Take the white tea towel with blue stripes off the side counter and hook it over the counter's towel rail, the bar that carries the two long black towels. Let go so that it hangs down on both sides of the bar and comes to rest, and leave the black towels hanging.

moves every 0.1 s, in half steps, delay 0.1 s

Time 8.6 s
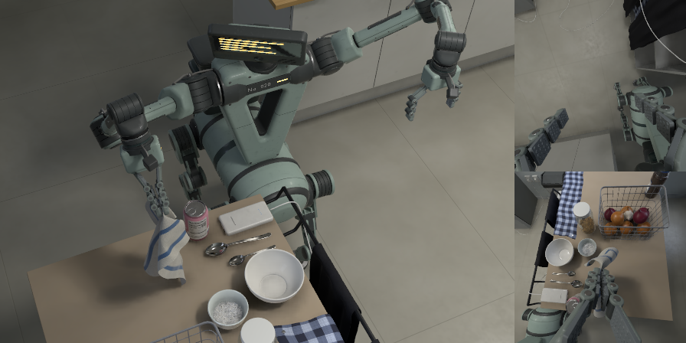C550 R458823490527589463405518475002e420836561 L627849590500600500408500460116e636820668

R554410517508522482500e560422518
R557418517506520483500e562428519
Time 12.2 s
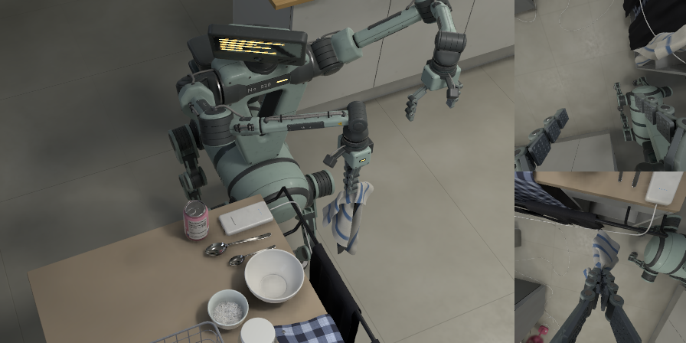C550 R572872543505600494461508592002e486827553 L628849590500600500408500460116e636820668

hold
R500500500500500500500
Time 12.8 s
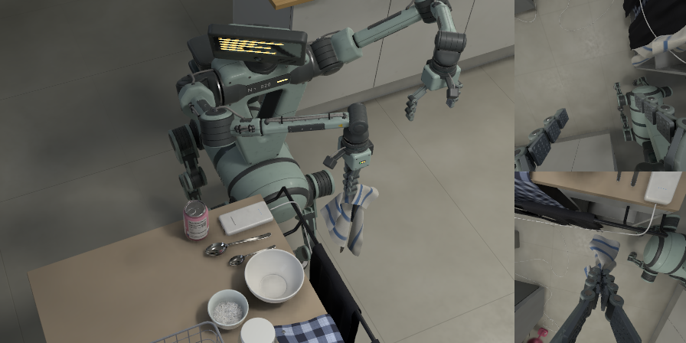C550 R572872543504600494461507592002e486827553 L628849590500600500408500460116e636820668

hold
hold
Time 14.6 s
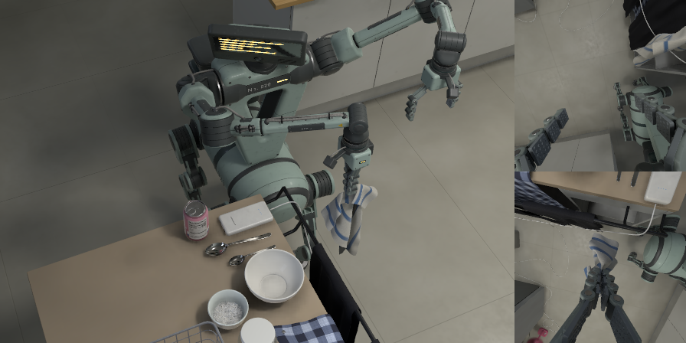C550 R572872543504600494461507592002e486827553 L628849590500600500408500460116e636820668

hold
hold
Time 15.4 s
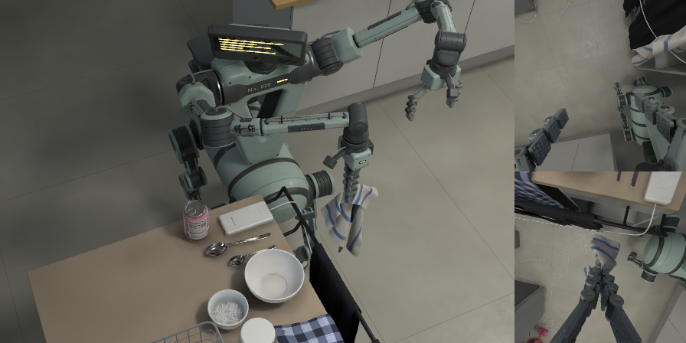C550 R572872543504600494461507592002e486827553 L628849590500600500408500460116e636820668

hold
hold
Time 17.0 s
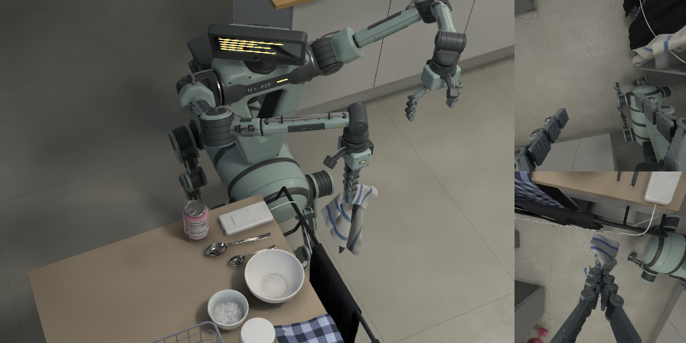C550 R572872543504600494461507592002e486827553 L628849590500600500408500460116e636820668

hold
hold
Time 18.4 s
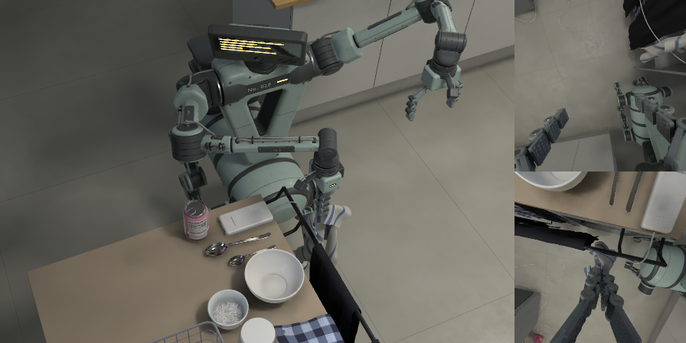C550 R553886535503600496460505592002e468834547 L628849590500600500408500460116e636820668

R438522474
R450524479502500503500
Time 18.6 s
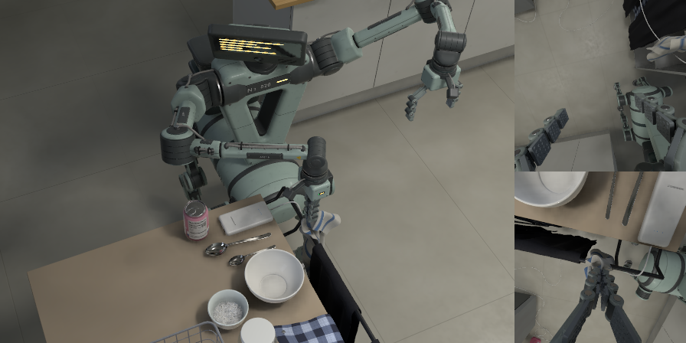C550 R545889532502600498460502592002e462836546 L628849590500600500408500460116e636820668

R465534484502500503500
R480546491
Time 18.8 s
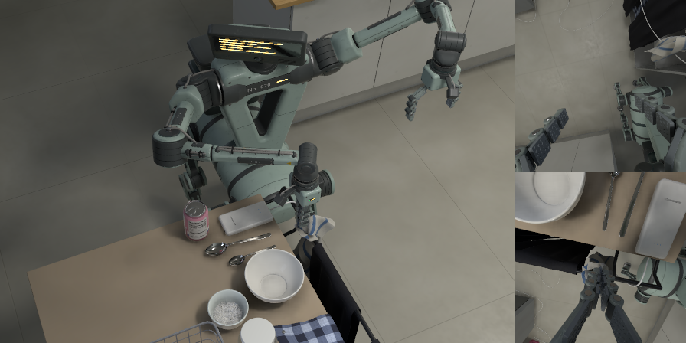C550 R540892530501600499460502592002e457838546 L627849590500600500408500460116e636820668

R492554495
R499554498
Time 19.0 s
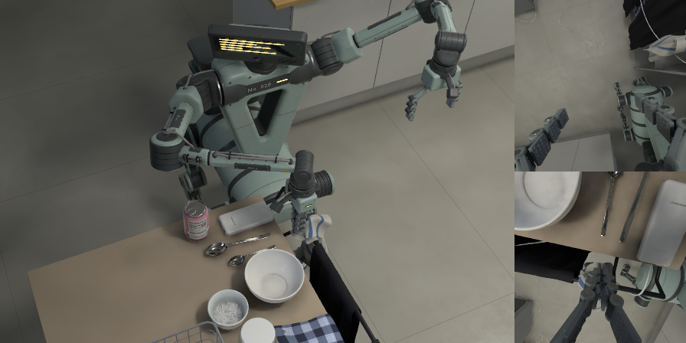C550 R539898529501600499460501592002e455840545 L628849590500600500408500460116e636820668

R500554500
R500554500e499518494
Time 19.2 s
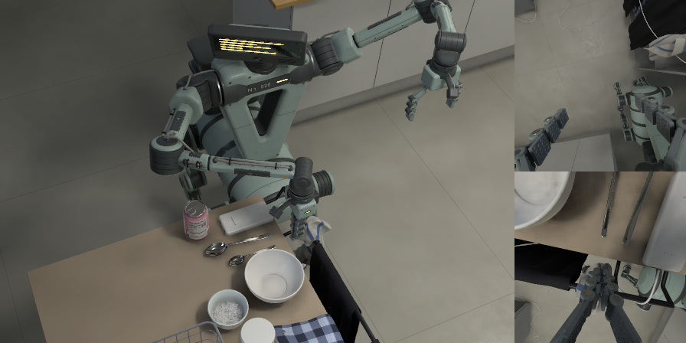C550 R539904529501600499460501592002e455843544 L628849590500600500408500460116e636820668

R500554500e500516496
R500552500
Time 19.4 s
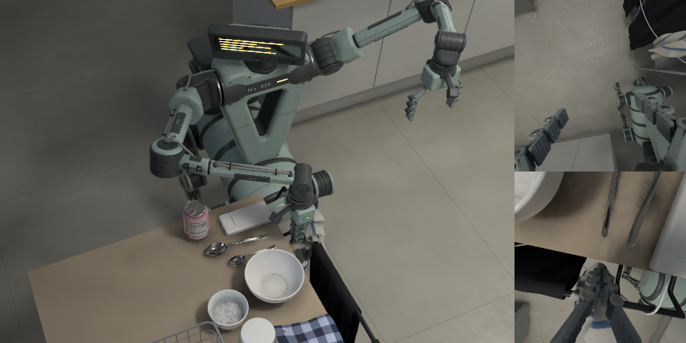C550 R539910529500600499460501592002e454845543 L627848590500600500408500460116e636820668

R502550499
R502544499
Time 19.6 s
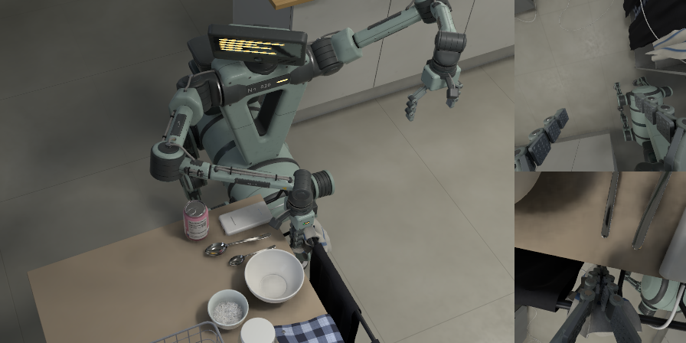C550 R539916529500600499460501592002e455847543 L628849590500600500408500460116e636820668

R500542500
R500530500
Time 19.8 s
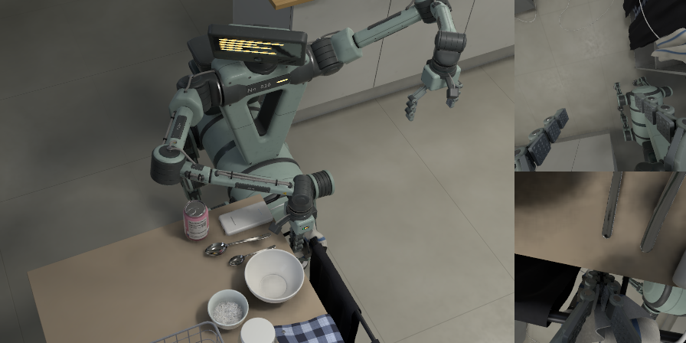C550 R539920529500600499460501592002e455850542 L628849590500600500408500460116e636820668

R500520500
R500508500
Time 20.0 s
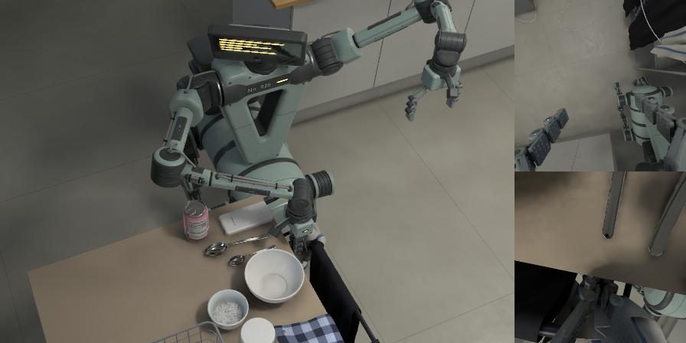C550 R539923529501600499460501592002e455852542 L628849590500600500408500460116e636820668

hold
R500500500
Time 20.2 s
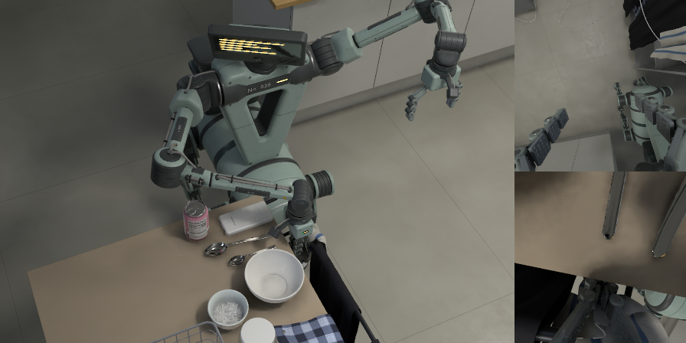C550 R539924529501600499460501592002e455852541 L628849590500600500408500460116e636820668

hold
hold
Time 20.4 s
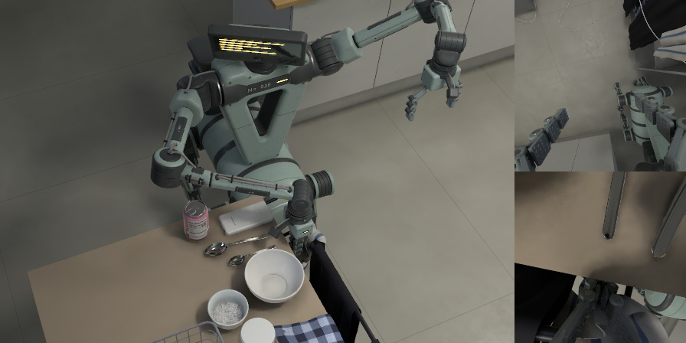C550 R539924529501600499460501592002e455852541 L628849590500600500408500460116e636820668

hold
R500500500500500500536
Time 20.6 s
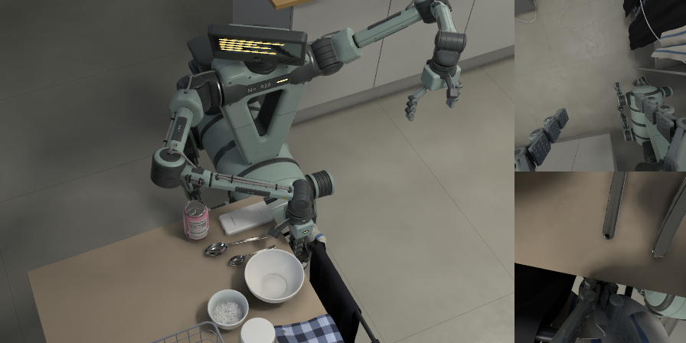C550 R539924529501600499460501592002e455852541 L628849590500600500408500460116e636820668

hold
hold
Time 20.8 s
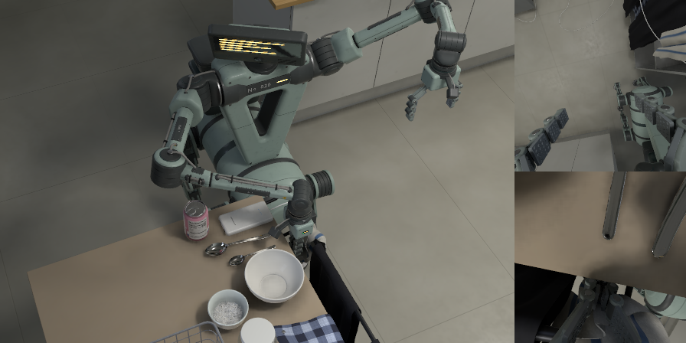C550 R539924529501600499460501592002e455852541 L628849590500600500408500460116e636820668

hold
hold
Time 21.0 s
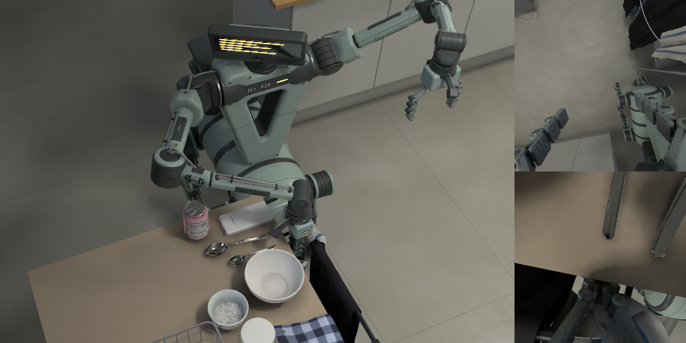C550 R539924529501600499460501592012e455852541 L628849590500600500408500460116e636820668

hold
hold
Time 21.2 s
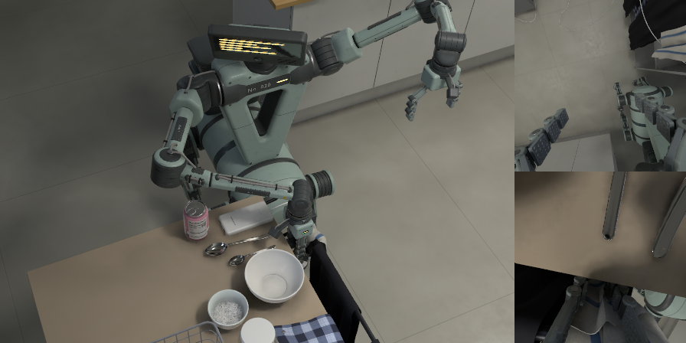C550 R539924529501600499460501592037e455852541 L628849590500600500408500460116e636820668

hold
R499496503
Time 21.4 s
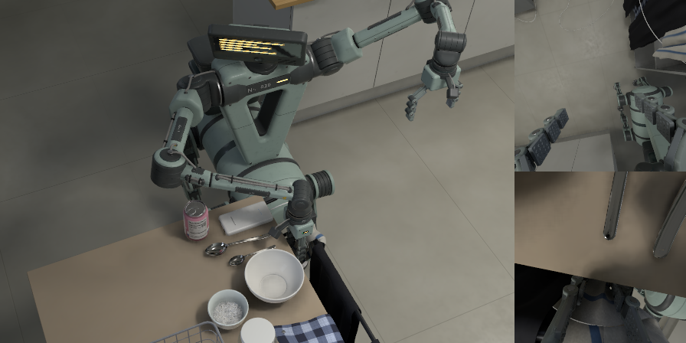C550 R539924528501600499460501592038e455852541 L628849590500600500408500460116e636820668

R499488503
R500472500
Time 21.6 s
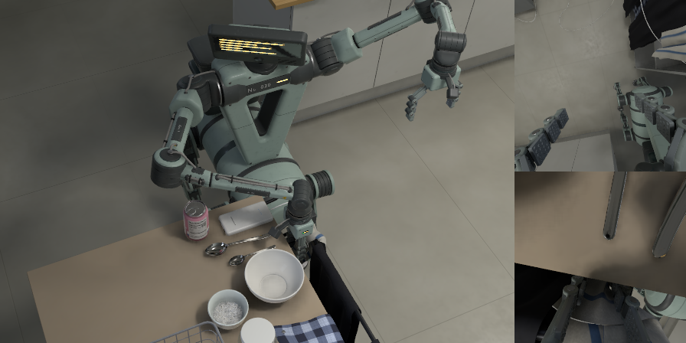C550 R539924529501600499460501592038e455852541 L628849590500600500408500460116e636820668

R500454500e499476505
R498442501e500470507
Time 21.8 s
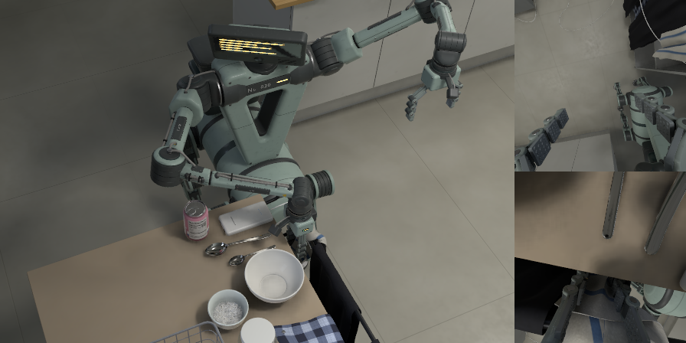C550 R539920529501600499460501592038e455851542 L628849590500600500408500460116e636820668

R498436501e498470508
R500434500e502472508
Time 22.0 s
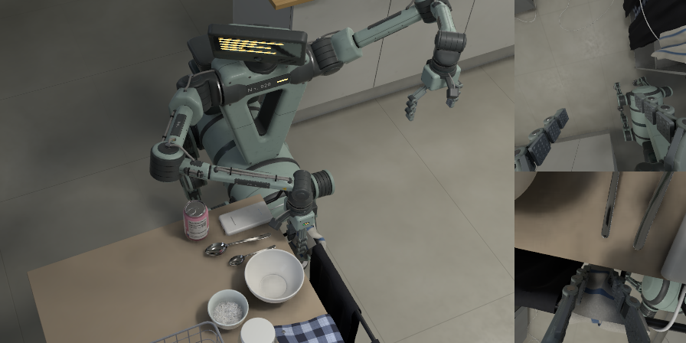C550 R539913529501600499460501592038e454848543 L628849590500600500408500460116e636820668

R500432500e502472508
R500434500503500501500e505472509
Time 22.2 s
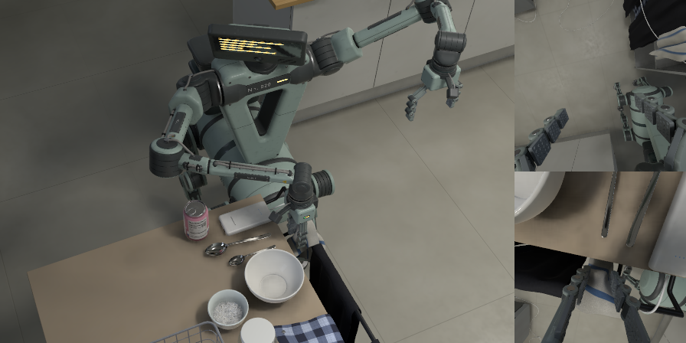C550 R539906529501600499460501592038e454844543 L628849590500600500408500460116e636820668

R502432499
R505430501
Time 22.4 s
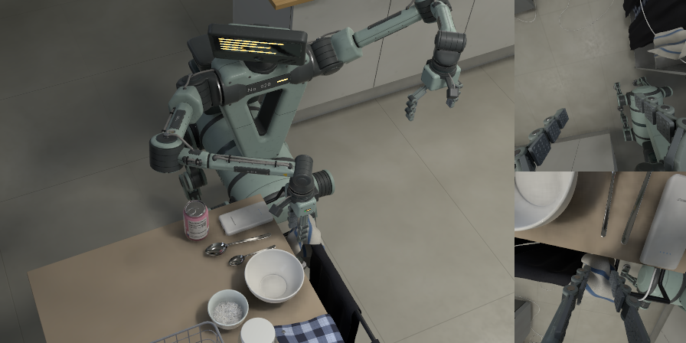C550 R539898529501600500460500592038e455841544 L628849590500600500408500460116e636820668

R513424506
R520420509
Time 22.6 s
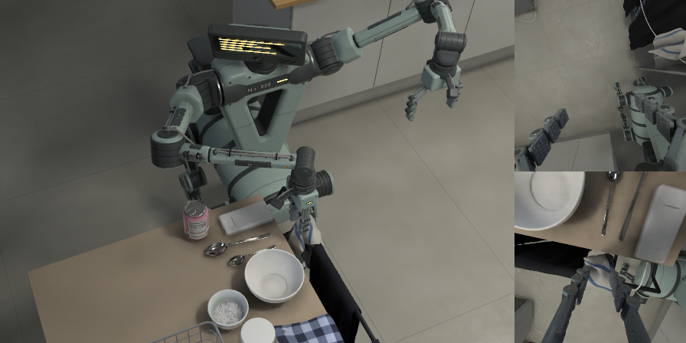C550 R539890529501600500460500592038e456838545 L628849590500600500408500460116e636820668

R525418511
R525426511
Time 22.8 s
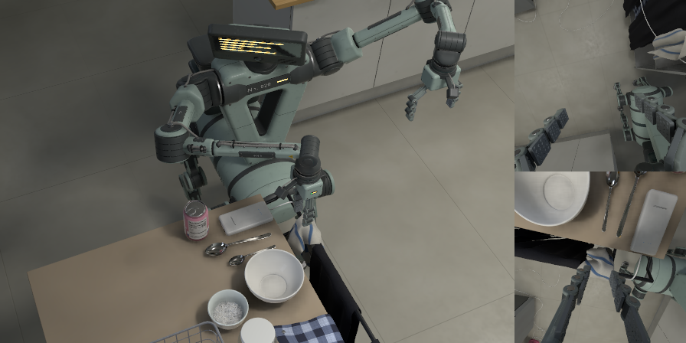C550 R542881530501600500460500592038e458835547 L628849590500600500408500460116e636820668

R518446508e524470513
R510470506
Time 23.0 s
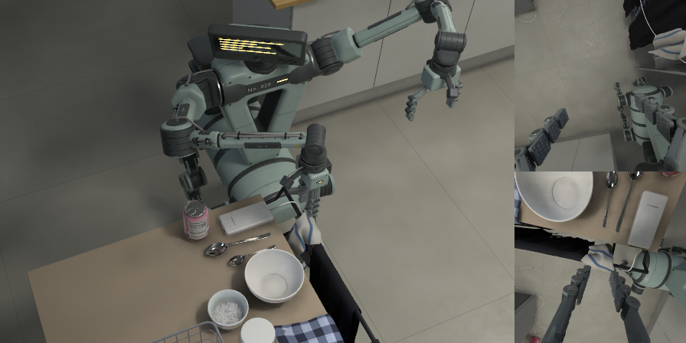C550 R545873531501600500460500592038e462831548 L628849590500600500408500460116e636820668

R504488502
hold
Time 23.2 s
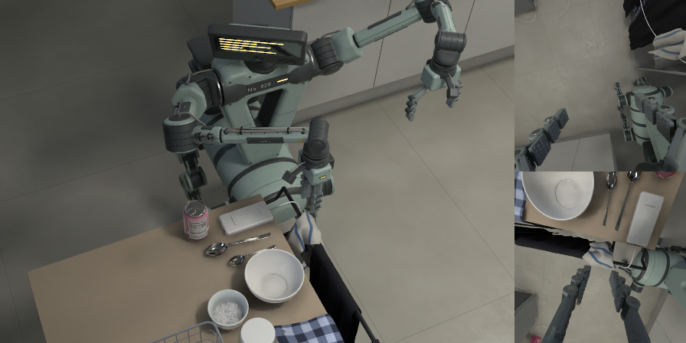C550 R545870532501600500460500592038e464829549 L628849590500600500408500460116e636820668

hold
hold
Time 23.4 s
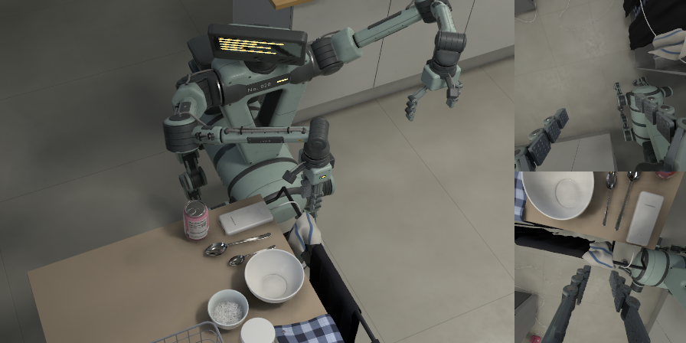C550 R545871532500600500460500592038e464829549 L628849590500600500408500460116e636820668

hold
hold
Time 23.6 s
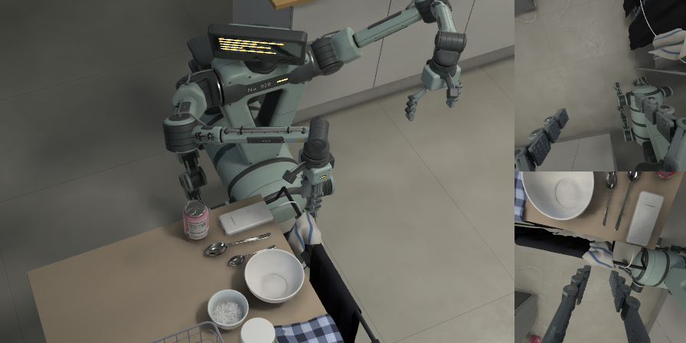C550 R545871532501600500460500592038e464829549 L628849590500600500408500460116e636820668

hold
hold
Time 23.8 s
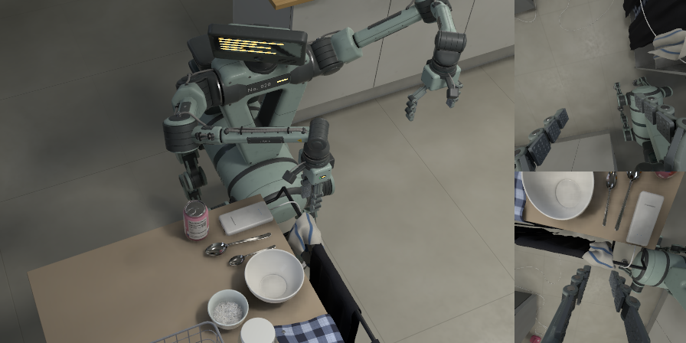C550 R545871532501600500460500592038e464829549 L628849590500600500408500460116e636820668

hold
hold
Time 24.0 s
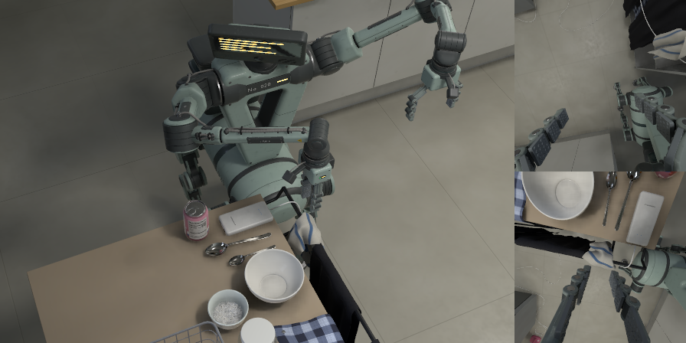C550 R545871532501600500460500592038e464829549 L628849590500600500408500460116e636820668

hold
hold
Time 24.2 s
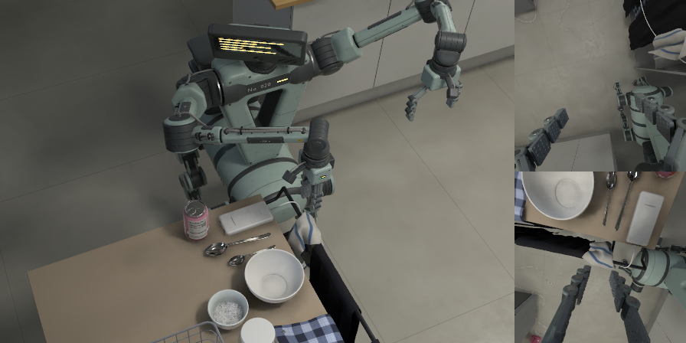C550 R545871532501600500460500592038e464829549 L628849590500600500408500460116e636820668

hold
